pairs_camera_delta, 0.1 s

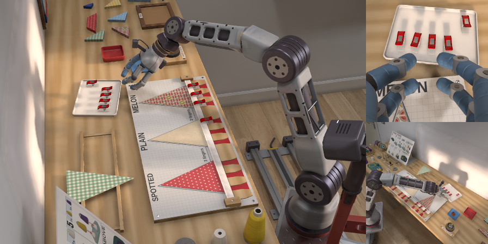R -184 -144 1670, -69 60 40, -14 -65 74, 24, tips 18 -20 146, 18 20 146, -18 20 147, -18 -20 146. Base. Camera 1074, 1 -75 -66

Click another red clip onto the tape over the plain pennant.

position x=-51 y=-17 z=+18 rotation rx=+0.0 ry=-0.5 rz=+1.7 grip=+1 thumb thumb_x=+0 thumb_y=-1 thumb_z=+0 index index_x=+0 index_y=+1 index_z=+1 middle middle_x=+0 middle_y=+0 middle_z=+0 ring ring_x=+0 ring_y=+0 ring_z=+0 | base forward=+0 left=+0 turn_left=+0.0
